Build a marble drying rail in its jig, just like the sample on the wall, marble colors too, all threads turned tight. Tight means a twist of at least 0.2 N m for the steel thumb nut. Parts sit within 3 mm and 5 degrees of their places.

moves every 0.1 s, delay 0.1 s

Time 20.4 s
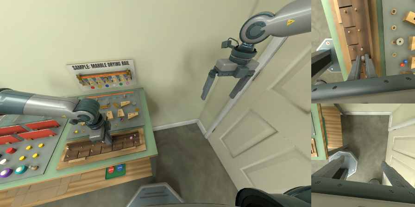C546 R574582342500600500600500508128e631484286 L438641314500600500479500598015e359548298

hold
hold
hold
L500499499500500500513
Le502496502
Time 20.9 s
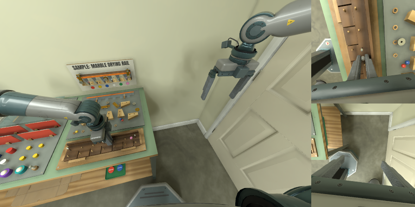C546 R574582342500600500600500508128e631484286 L438642314500600500479500598027e359548299

hold
hold
L500497499
L500482499
L500468500500501500500
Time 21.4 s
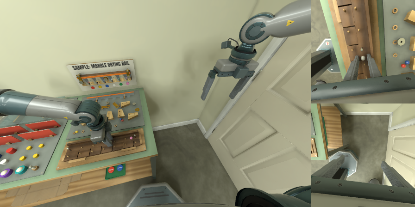C546 R574582342500600500600500508128e631484286 L438640314500600500479500598028e359547298

L502467509501505500500
L504476519500511500500
L507490534500520500500
L509500545500526500500e518494520
L510506552500530500500
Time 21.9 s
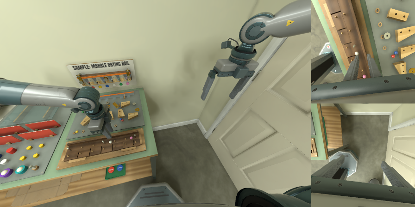C546 R574582342500600500600500508128e631484286 L440632326500600500500500600028e362541302

L511509553501530500500
L511511553501531500500
L510512550501530500500
L508516543501525500500e522508520
L506519533501519500500
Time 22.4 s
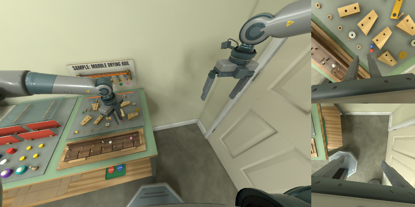C546 R574582342500600500600500508128e631484286 L444637349500600499545501589028e373543312

L503515518501511500500
L501506507
hold
L500499499
hold
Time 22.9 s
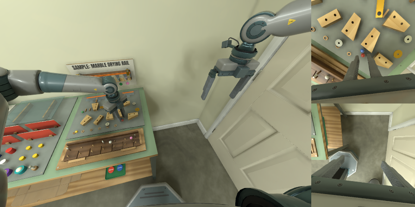C546 R574581342500600500600500508128e631484285 L445640354500600500554500584028e376544315

L500501499
L500508499
L499515499
L499516499
L499512499500500499500
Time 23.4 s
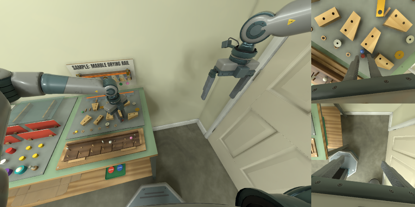C546 R574581342500600500600500508128e631484285 L445645354500600500554500584028e376547315

hold
L499502499
hold
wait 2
L500499499500500500497
hold
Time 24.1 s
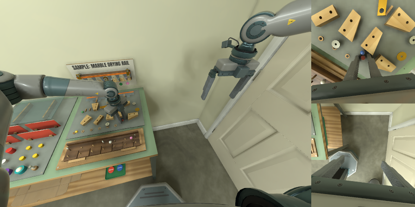C546 R574581342500600500600500508128e631484285 L445646354500600500554500584028e376548315

hold
L500499499500500500497
hold
L500499499500500500497
hold
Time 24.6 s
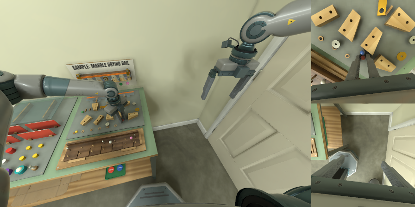C546 R574581342500600500600500508128e631484285 L445646354500600500554500584019e376548315

L500499499500500500497
hold
L500499499500500500497
hold
L499500499501500500497
L499493499
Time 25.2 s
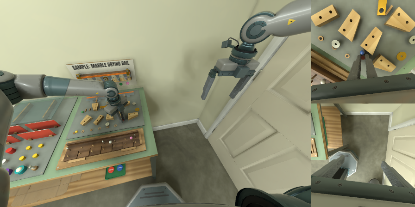C546 R574581342500600500600500508128e631484285 L445646354500600500554500584015e376548315

L499482499500500500497
L495473495500498500500
L488472487500495500500
L477477476500490500500
L466483466500484500500e465490467
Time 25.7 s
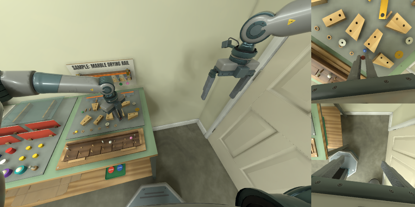C546 R574581342500600500600500508128e631484285 L441637350500600501549499587015e370543310

L458487458500481500500e459492458
L454488455499480500500e458494452
L454488454499480500500e461498449
L455489454499479500500e461500444
L456490454499479500500
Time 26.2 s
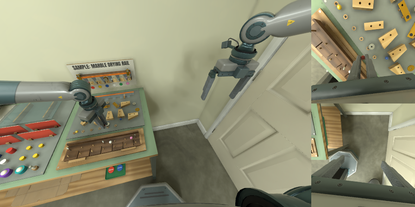C546 R574582342500600500600500508128e631484286 L419631329501600501516499599015e351541287

L455493454499479500500
L455495455499480501500
L455496455499480501500
L460499459499482501500
L467506466500485500500
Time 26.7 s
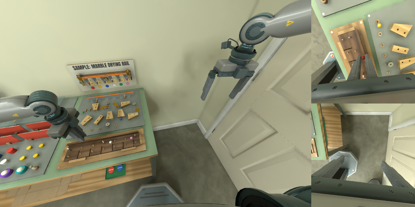C546 R574582342500600500600500508128e632484286 L401630311501600501487499599015e338546256

L478515477500490500500
L489524488
L497523496499498501500
L500514499
L501505500
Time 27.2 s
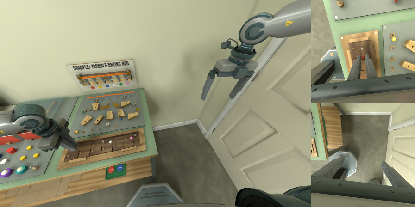C546 R574582342500600500600500508128e631484286 L396639305500600500478500598015e336550247

hold
hold
hold
L501504500
L501510500500501500500
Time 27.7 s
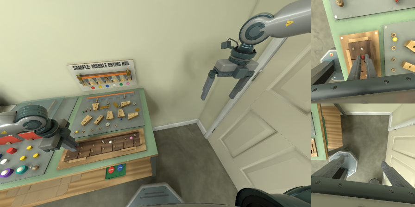C546 R574582342500600500600500508128e631484286 L396639305500600500478500598015e336551248

L501511500
L501507499
L501503499501500500500
hold
hold
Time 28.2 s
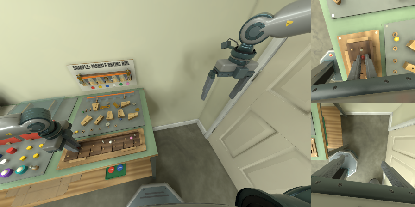C546 R574582342500600500600500508128e631484286 L396643305500600501479499598015e336551249

hold
hold
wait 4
L501499500500500500513
hold
hold
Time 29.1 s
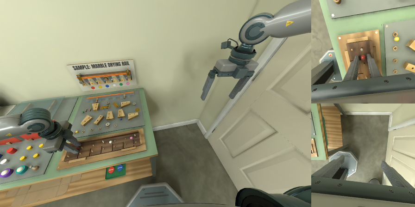C546 R574582342500600500600500508128e631484286 L396643305500600501479499598028e336551249

L501499499
L501490499
L500473499
L504465503500504500500e501488500
L511469511500511500500
L522482523500521501500
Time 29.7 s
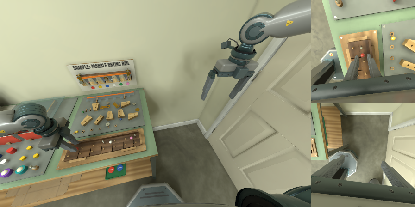C546 R574582342500600500600500508128e631484286 L397634306501600501481499598028e337548250

L532495535500531501500
L539503543500537500500
L542506546500540500500
L543506545500541500500e531490568
L543505545500541500500e534492564
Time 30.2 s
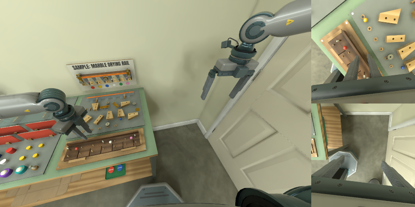C546 R574582342500600500600500508128e631484286 L412632323500600500533500594028e347542279

L542505545501541500500e537494559
L542506546501541500500e539497555
L542506546501541500500
L542506546501541500500
L538509541501537500500
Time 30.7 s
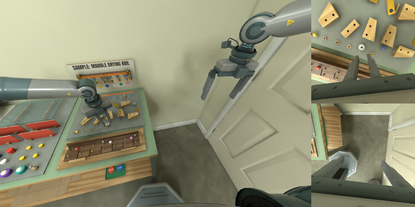C546 R574582342500600500600500508128e631484286 L431636345500600500584500554028e365541304

L531514533501530499500
L520514521501520499500
L509509510
L502502503501503500500
hold
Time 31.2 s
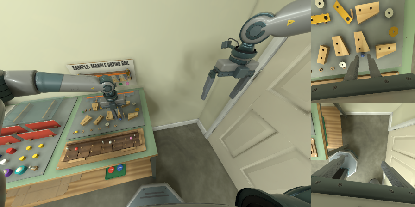C546 R574582341500600500600500508128e631484285 L442641357500600500598500521028e374544313

L499499499
hold
hold
hold
L498499498
hold
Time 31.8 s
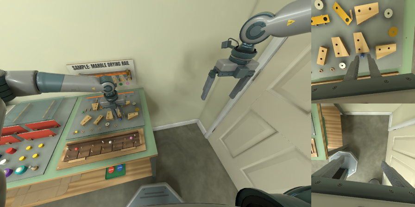C546 R574582342500600500600500508128e631484285 L442641357500600500598500521028e374544313

L499499499
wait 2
L499508500
L499515500
L499517499e503508503
L499512499
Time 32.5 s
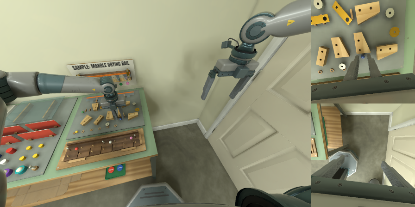C546 R574582342500600500600500508128e631484286 L441644357500600500598500521028e374547314

L499506500
hold
L500500499
hold
hold
L500499499500500500497
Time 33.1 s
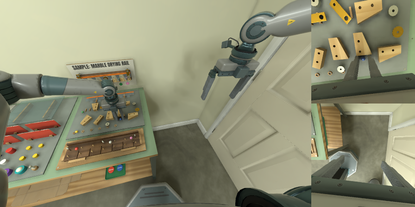C546 R574581342500600500600500508128e631484285 L441647357500600500598500521028e375547314

hold
L500499499500500500497
hold
L500499499500500500497
hold
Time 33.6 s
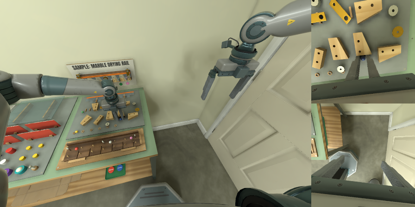C546 R574582342500600500600500508128e631484285 L441647357500600500598500521019e375547314

L500499499500500500497
hold
L500499499500500500497
hold
L499493499500500500497
L499482499
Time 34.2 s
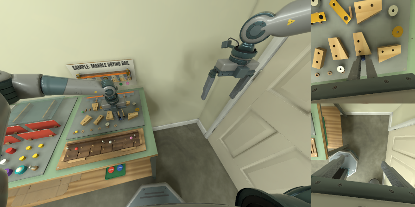C546 R574582342500600500600500508128e631484285 L441647357500600500598500521015e375547314

L497473493501494500497
L493471482500484500500
L488475468500470500500
L483480455500457500500e475488475
L479484446500448500500e469491468
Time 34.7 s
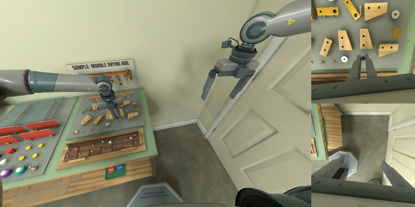C546 R574582342500600500600500508128e631484285 L438636350500600501589500545015e367541307

L477485441499444500500e468492464
L477486440499442500500e467497461
L477490439499441500500e468501459
L478494442499443500500e470504459
L482502450499452500500e477508466
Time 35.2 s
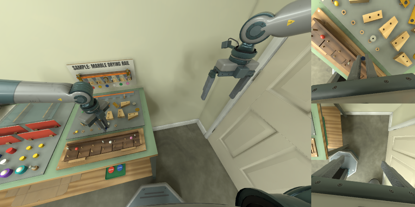C546 R574582342500600500600500508128e631484286 L427630321500600501512499599015e352540288

L487510462499464500500e483511475
L492520478499479500500e491513488
L497525490
L499519497
hold
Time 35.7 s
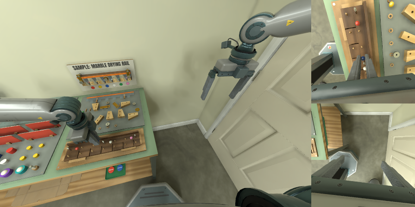C546 R574582342500600500600500508128e631484286 L424638311500600500479500598015e348545283

hold
hold
hold
hold
L501499500
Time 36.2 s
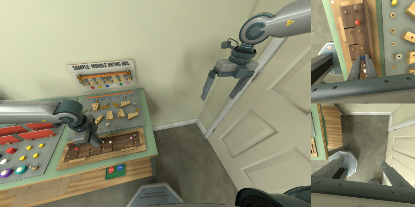C546 R574582342500600500600500508128e631484286 L423639311500600500479500598015e348545282

hold
hold
L501499499
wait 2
L500500499
L500505499
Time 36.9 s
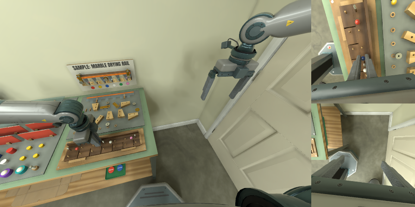C546 R574582342500600500600500508128e631484286 L424639311500600500479500598015e348545283

L500510499500499500500
L500511499
L500507499
L500503499
hold
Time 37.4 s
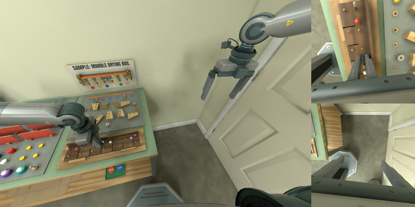C546 R574582342500600500600500508128e631484286 L424643311500600500478500598015e349548283

hold
L500500499500500500513
hold
hold
hold
L501496499
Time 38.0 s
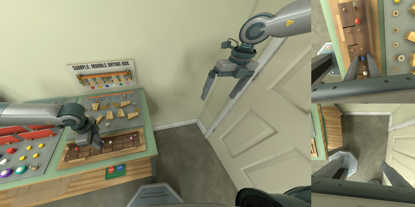C546 R574582342500600500600500508128e631484286 L424643311500600499478500598028e349548283

L501481499
L499466500
L489466504
L477476510
L460490518e486496470
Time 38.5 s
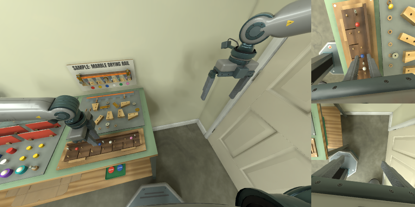C546 R574582342500600500600500508128e631484286 L420632313500600500478500598028e346543278

L447499524e485501466
L440505528e485504466
L438508529e489506473
L438509529
L439510528
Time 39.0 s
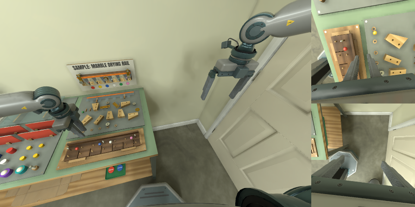C546 R574582342500600500600500508128e631484286 L394634326501600499478501598028e340545264

L449516523
L461521517
L477517510501501501500
hold
hold
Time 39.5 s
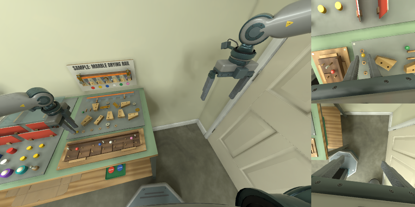C546 R574582342500600500600500508128e632484286 L378641333500600499479501598028e340548262

L501499499
hold
hold
hold
L501507499
L502515499
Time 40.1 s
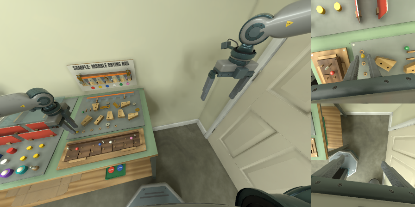C546 R574582342500600500600500508128e631484286 L378642333500600500479500598028e340548262

L501517498500499500500
L501512499
L501506499
L501502499
hold
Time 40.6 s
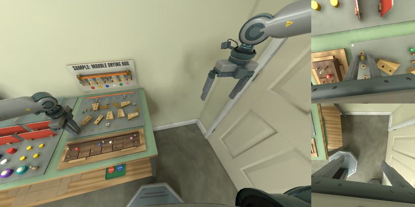C546 R574582342500600500600500508128e631484286 L378647333500600499478501598028e340550263

hold
L500499499501500500497
hold
L500499499500500500497
L501498499500500500497
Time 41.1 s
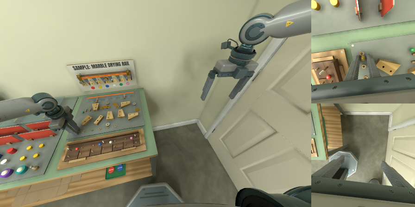C546 R574582342500600500600500508128e631484286 L378648333500600500478500598023e340550263

L501498499500500500497
L501499499500500500497
L500499499500500500497
L500499499500500500497
L501499499500500500497
